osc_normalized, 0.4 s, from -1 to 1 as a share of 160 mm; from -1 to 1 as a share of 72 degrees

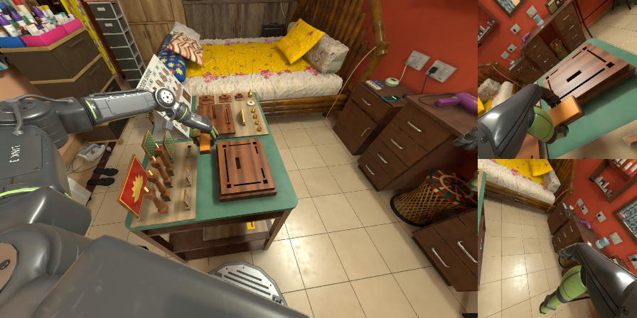R 409 -320 1118, 0 0 -100, 96 -26 -1, 96, tips 15 -12 123, 21 106 124, 4 106 125, -13 107 122, -28 104 102. L 515 305 874, 0 -1 -100, -45 89 -1, 39, tips 15 -19 124, 24 -73 126, 6 -73 126, -9 -40 58, -21 -40 53. Base. Head 18 50. Camera 95 24 1354, 61 20 -77, 31 -95 0

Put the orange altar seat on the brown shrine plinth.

[-0.001, -0.002, 0.000, 0.000, 0.000, 0.000, -1.00, 0.000, 0.000, 0.000, 0.000, 0.000, 0.000, 0.000, 0.000, 0.000, 0.000, 0.000, 0.000, 0.000, 0.000, 0.000, -0.042, -0.546, 0.116, -0.005, -0.006, -0.004, 0.49, 0.001, -0.004, -0.004, 0.000, 0.000, 0.000, 0.000, 0.000, 0.000, -0.003, -0.005, -0.006, -0.002, -0.006, -0.005, 0.000, 0.000, 0.000, 0.000, 0.000]
